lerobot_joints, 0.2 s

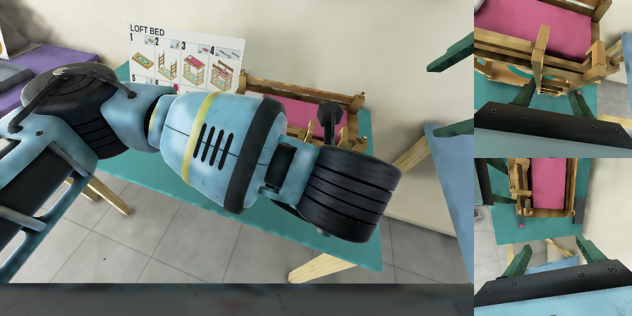R joints 145 66 -78 132 -85 99 -21, 426 -284 346, 47 -3 -88, 88 -6 48, 87. L joints 119 -6 -90 111 -132 95 95, 417 -148 189, 63 -24 -74, -34 -94 1, 61. Torso joints 371. Base. Head 0 53. Camera 201 0 504, 60 0 -80, 0 -100 0
{"right_j1.pos": 145.1, "right_j2.pos": 65.8, "right_j3.pos": -78.0, "right_j4.pos": 131.5, "right_j5.pos": -85.2, "right_j6.pos": 99.2, "right_j7.pos": -20.8, "right_grip.pos": 79, "left_j1.pos": 119.5, "left_j2.pos": -5.8, "left_j3.pos": -89.8, "left_j4.pos": 111.2, "left_j5.pos": -132.4, "left_j6.pos": 94.5, "left_j7.pos": 95.4, "left_grip.pos": 55, "t1.pos": 371.0, "forward.pos": 0.0, "left.pos": 0.0, "turn_left.pos": 0.0, "pan.pos": 0.1, "tilt.pos": 53.0}

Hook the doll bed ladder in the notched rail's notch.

{"right_j1.pos": 145.1, "right_j2.pos": 65.9, "right_j3.pos": -78.0, "right_j4.pos": 131.5, "right_j5.pos": -85.2, "right_j6.pos": 99.2, "right_j7.pos": -20.8, "right_grip.pos": 79, "left_j1.pos": 118.7, "left_j2.pos": -6.1, "left_j3.pos": -90.4, "left_j4.pos": 109.2, "left_j5.pos": -132.3, "left_j6.pos": 93.2, "left_j7.pos": 94.2, "left_grip.pos": 47, "t1.pos": 371.0, "forward.pos": 0.0, "left.pos": 0.0, "turn_left.pos": 0.0, "pan.pos": 0.2, "tilt.pos": 52.9}
